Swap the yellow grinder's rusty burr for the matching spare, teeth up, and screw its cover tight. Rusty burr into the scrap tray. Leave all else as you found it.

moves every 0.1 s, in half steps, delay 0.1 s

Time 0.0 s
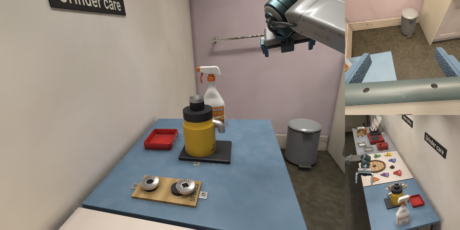C521 R591519421544551574589488455110e596527305

hold
B505500500
B518500500
B531500501
B535500501
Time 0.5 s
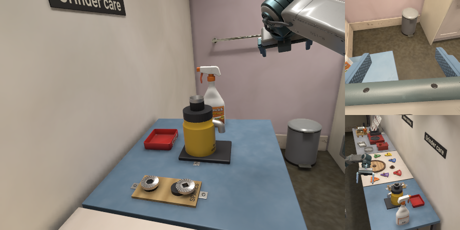C521 R587519421544551574589489455110e593527305

B527500501
B512500500
hold
hold
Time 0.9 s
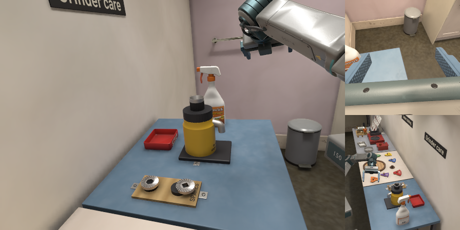C521 R576519421544551574589488455110e582527305

hold
hold
hold
hold
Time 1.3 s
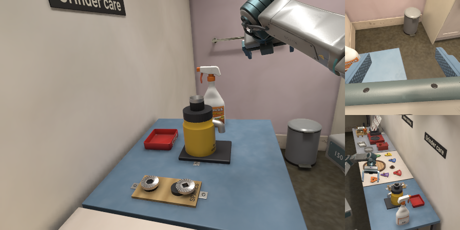C521 R577519421544551574589488455110e583527305

hold
R498500499500500504500
R494498498503498510500
R491496496504498517500e516482491
R487496495503498525500e524472488
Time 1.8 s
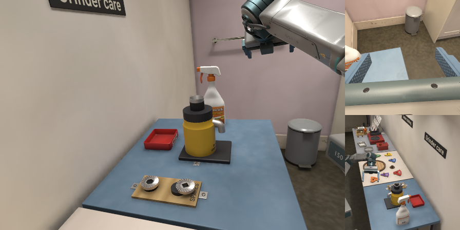C521 R577519421542552575589492456110e583526305

R485494494503498531500e526470486
R479492492503498537500e532468484
R474490490505498544500e541460483
R473488488502500552500e548456482
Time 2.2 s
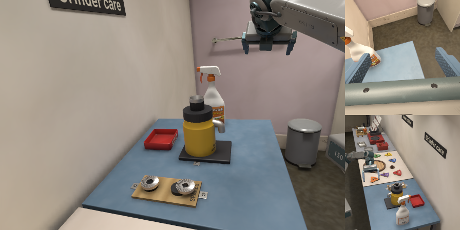C521 R573518420528558576589513457110e589520302

R471486485500502558500e553450484
R468484484495502564500e559446486
R466482483491504569500e564442490
R465478480487508574500e570438495
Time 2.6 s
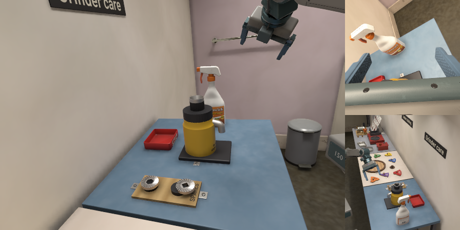C521 R567515417502565576575549456110e600509299

R463476480481512578500e577434499
R464474478473514582500e583432508
R464472478464518583500e585430517
R461468479455520586500e588428527
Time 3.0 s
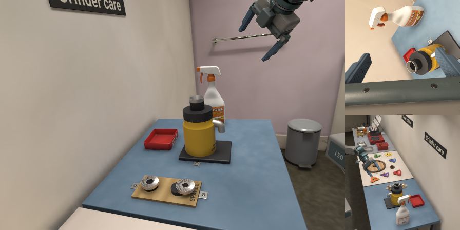C521 R559509412469567567534574442110e616496299

R458462480448522587500e591426536
R460456481440522586500e595426549
R459450484437520581500e593430561
R457444490438518575500e585436569
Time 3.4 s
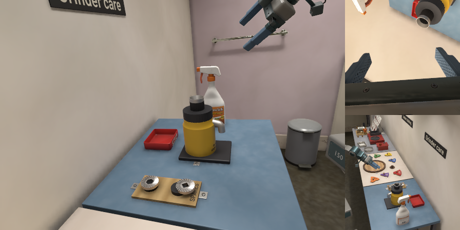C521 R550501408437560549479549415110e636480306

R455438494442516568500e574440575
R456436498444514562500e567446579
R457438505449514556500e556454585
R459444512449516549500e544460587
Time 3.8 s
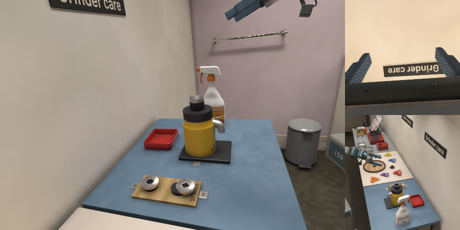C521 R541488406416540536457490410110e652467322

R459456517449516545500e533464589
R459472523447518540500e519466593
R458486531442524536500e503470593
R458500544437530532500e489476592
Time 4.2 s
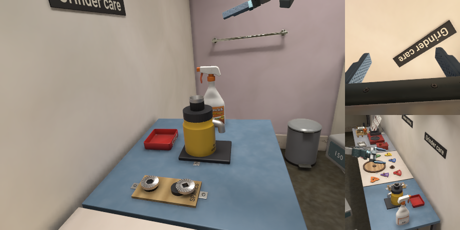C521 R532479410409524534458443430110e658459342

R460516560431538530500e472480590
R469532576426548527500e460486583
R482546583426552521500e454490570
R493556576430552516500e453496557
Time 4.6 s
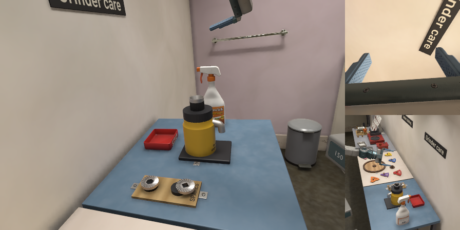C521 R523482423416526547462409482110e653455361

R499566564434552511500
R505574549436550506500
R506576534440546501500
R506578517442542500500
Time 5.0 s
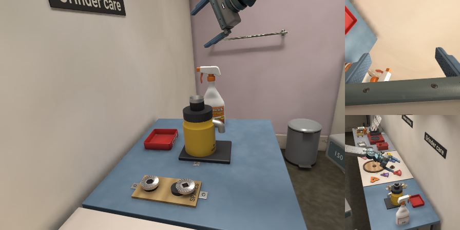C521 R522496437433547558475413542110e642454372

R503578503446538497500
R502574490448534495500e455508524
R500568478451532494500e456508515
R497560469453528493500e458508514
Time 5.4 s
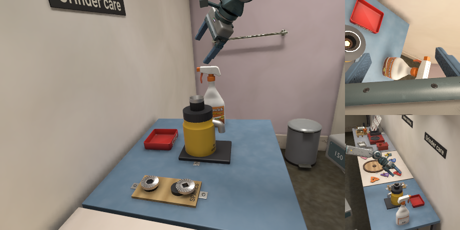C521 R523513439451571550491439579110e632456379

R497554469458524493500e462510516
R496546466462522492500e465510513
R494538464466518494500e469510510
R495532462471516493500e472508506
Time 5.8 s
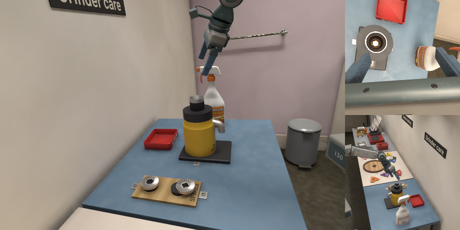C521 R522525433463587532506467594110e624458381

R496526466474512495500e474508505
R494522470479510494500e479508505
R494516476482508496500e481506504
R496512481486506497500
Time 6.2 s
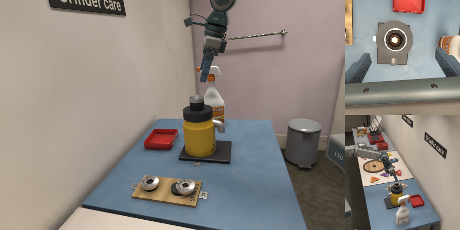C521 R521531425470594518514486598110e619459382

R499508487490504498500
R498502493
R499500497498500499500
hold
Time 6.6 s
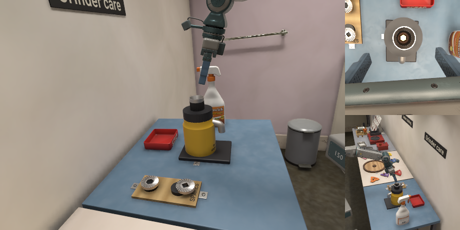C521 R520533422471595512518493598110e617460383

hold
R486508508498500495463
R473520515494500487500
R467550520488502474500
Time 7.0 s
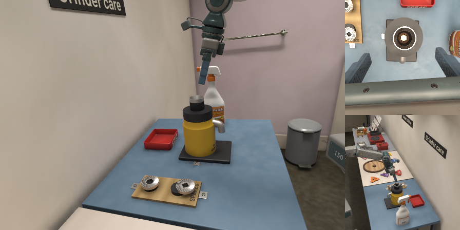C521 R519534423473596511517494598101e615461384

R472574517485502466500
R484580509486500469500
R497572501490500477500
R503552499496500488500
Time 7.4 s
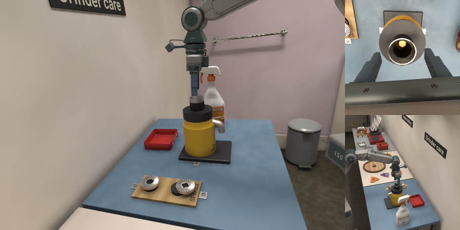C521 R513548426494600502517499599073e596472391

R501532498500500496500
R500514500
hold
R502500501
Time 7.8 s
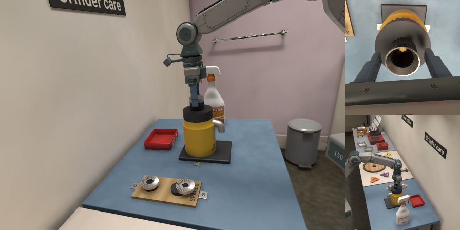C521 R513556426500600500517500599073e592475393

hold
R500500500500500500460
R500500500500500500460
R500500500500500500460
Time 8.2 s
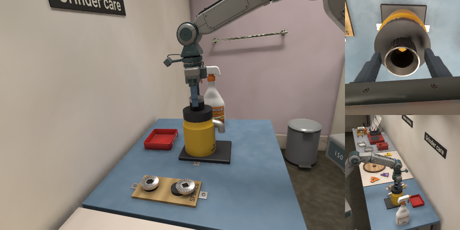C521 R514556426500600500517500598070e592475393

R499500502500500500490
R500500500500496500490
R500500500500476500490
R500500500499452502500
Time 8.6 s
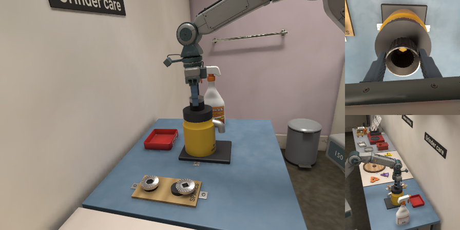C521 R514556425500600500517500599053e592475393

R500500500499420502500
R500500500499396502500
R500500500497388503500
R500500500497388503500e513502528
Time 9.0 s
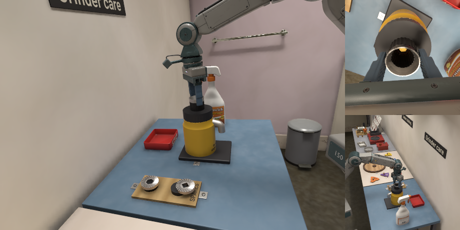C521 R514556425501600501464500593053e593475395

R502498501495388502500
R501498503495388502500
R501498503496388500500
R501498503498388499500
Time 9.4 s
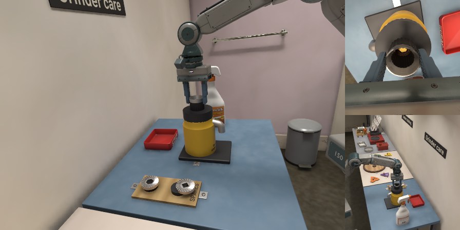C521 R514556425500600501406499535053e596475400

R500498504497390501500e508506531
R499498504496390500500
R499498504497388501500
R499498504497388501500
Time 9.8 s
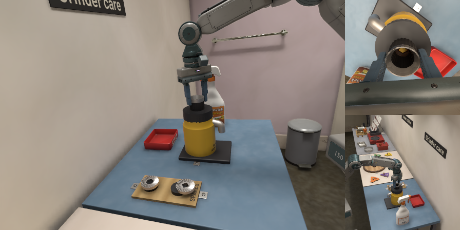C521 R514556425500600500411500454053e597476405

R498498506497388501500
R496498505497388503500e510510531
R496496505497388503500
R497496503495390502500
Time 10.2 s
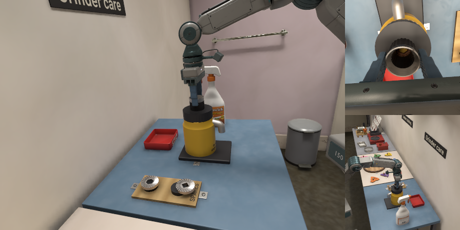C521 R515556425501600502475502403053e599478410

R497496503495390502500
R497496503493388502500e507518537
R495496502494388500500
R495496502492388499500
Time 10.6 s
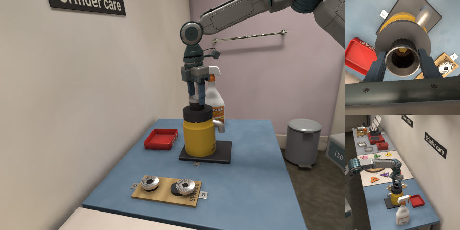C521 R514556426500600503555503416053e600480416

R497496501493388497500
R497494501493388497500e500528539
R497494501493390495500
R497494501496390494500
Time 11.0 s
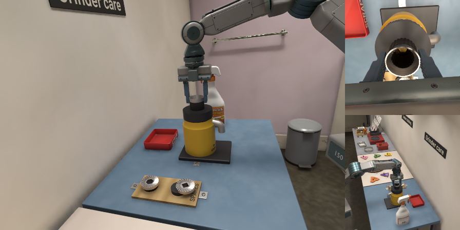C521 R514556426498600502599503485053e602483422

R499494502498388495500
R499494502500392496500e492532527
R499494502500412496500
R501494503501436496500
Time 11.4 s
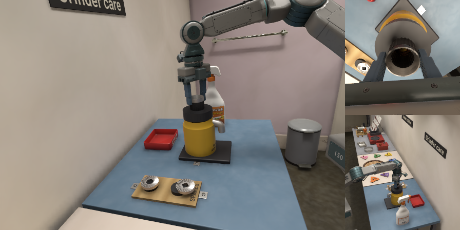C521 R514556425498600499578502563053e603489429

R501494503501466496500
hold
R500494504503498499500
hold
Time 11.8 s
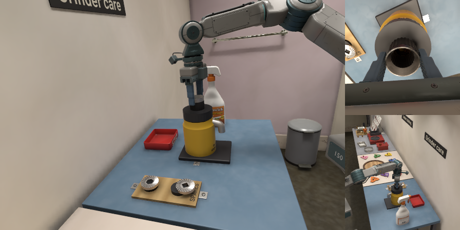C521 R514556425499600499556502583053e602491431

hold
R502494501503530499514
R503494499503562497500
R503494499503590497500
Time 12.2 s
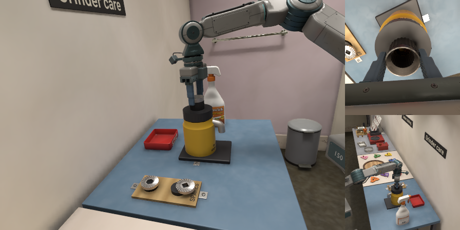C521 R514556425499600499562502579055e602491430

R499498497503608497500e495480474
R500502500501618498500
R500502500501620498500
R501500498503620499500
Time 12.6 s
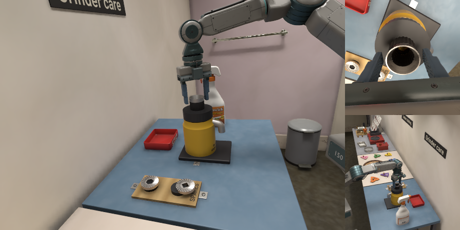C521 R514556425500600500599500514067e602486425

R500500496503618499500
R501500498503618499500e495484473
R499500502501620498500
R501500503501620498500
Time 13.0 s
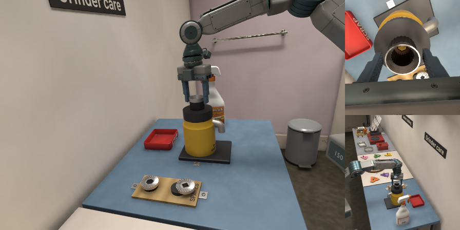C521 R514556425500600501573500432067e600481418

R500500500503620499500
R501500498503620499500
R500500500501618498500e493492478
R500500500501618498500
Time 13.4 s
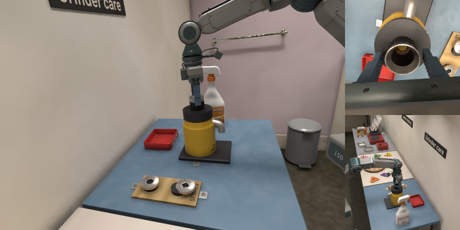C521 R514556425500600500492500400067e599478411

R502502501503620499500
R501500498503620499500
R500498500503618499500e493494478
R499500502503618499500
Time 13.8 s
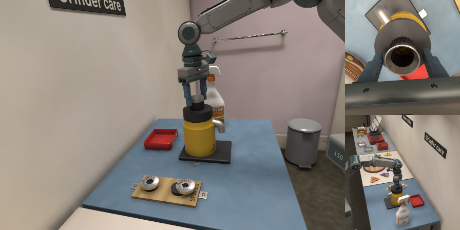C521 R514555425500600500418500443067e597476405

R500502500501620498500
R501500498501620498500
R500500500503618499500
R500500500503618499500e494496481
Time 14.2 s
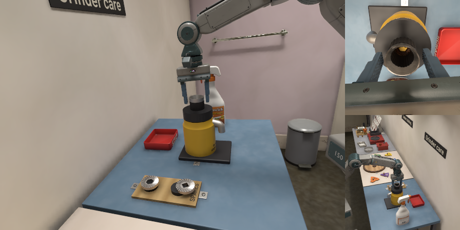C521 R514556425501600499404501529067e595475400

R500500500503620499500
R499500502503620499500
R500500500501616498500
R500500500501598498500
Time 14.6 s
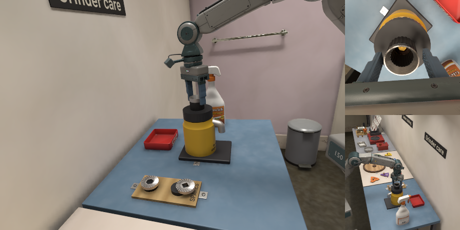C521 R514555426500600500462500593067e594475395

R500500500503574499500
R500500500503540499500
hold
hold
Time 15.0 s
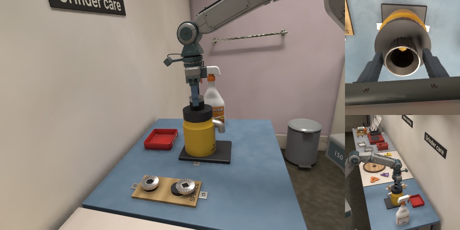C521 R514555425500600500517500599067e592475392

hold
R500500500500476500460
R500500500497450501460
R500500500497422501460e510500523
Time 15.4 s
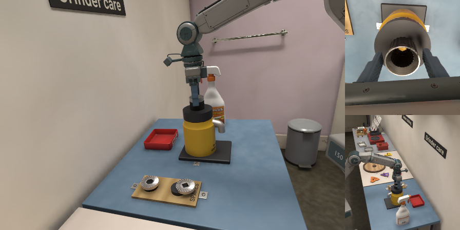C521 R514555426500600500511500599058e592475392

R500500500497400501490
R500500500495390502490
R500500500495388502490
R501500503496388500500
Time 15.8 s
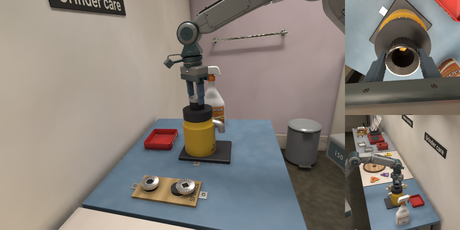C521 R514555425500600501445499584052e594475396

R501498503496388500500
R499498502494388500500e507508533
R499498502496388499500
R499498502496388499500
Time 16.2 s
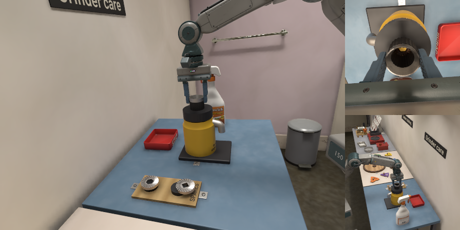C521 R514555425499600501401499515052e596475401

R499498504496390499500
R499498504498390499500e506512530
R499498504498388499500
R497498503497388501500
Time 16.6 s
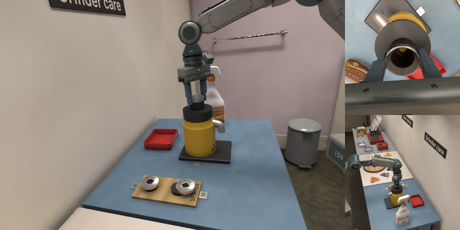C521 R514555425500600500422500437052e598476406

R497498503497388501500
R497498503497388501500
R496496500497388503500e510512531
R496496500495388502500
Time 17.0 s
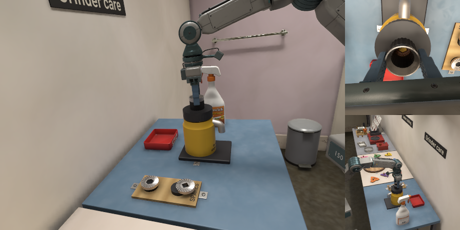C521 R514556425501600501495501400052e599478411

R496496500495388502500
R496496499495388502500
R496496499494388500500e506520536
R496496499494388500500
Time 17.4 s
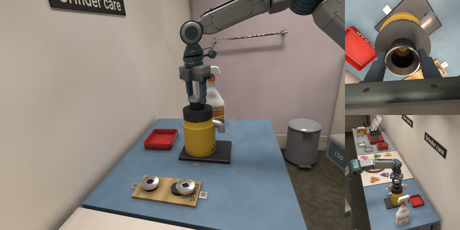C521 R514556426500600502571502430052e601480417

R498494499494390498500
R499494497494390498500
R499494497495388496500
R501494498497388497500e496532533
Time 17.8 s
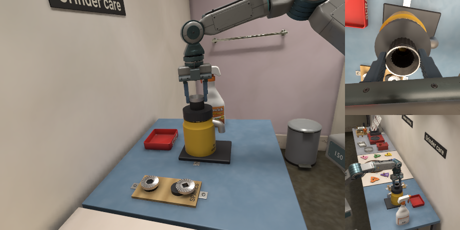C521 R514556426498600501600502505052e602484424

R501494498499392497500
R500494500499412497500
R500494500499436497500
R502494501501464498500
